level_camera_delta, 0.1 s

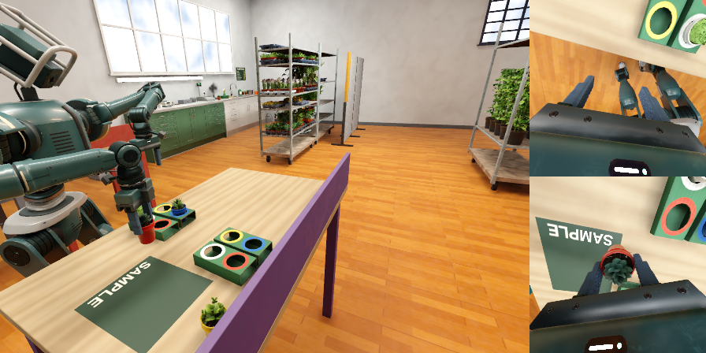R -361 372 623, 0 100 2, 6 -2 100, 54. L -497 323 1011, 0 100 0, -44 0 -90, 80. Base. Camera 501, -2 36 93, 100 4 0

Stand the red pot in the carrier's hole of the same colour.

R491503550500492500498 L500500500 B500500500
